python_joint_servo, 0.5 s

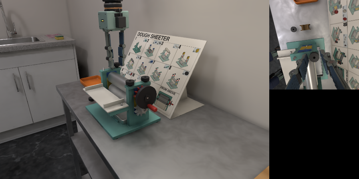R joints -27 35 1 90 -1 55 110, 506 253 982, 0 0 -100, 99 15 0, 36. Torso joints 387. Base. Camera 186 -389 1171, 49 78 -40, 84 -54 -2
arm.servo_j([-0.472, 0.610, 0.025, 1.578, -0.021, 0.957, 1.926])
arm.gripper.move(0.036)
torso.move(0.387)
base.move(0.000, 0.000, 0.000)

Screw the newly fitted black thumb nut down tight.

arm.servo_j([-0.282, 0.622, 0.293, 1.584, -0.213, 0.963, 0.956])
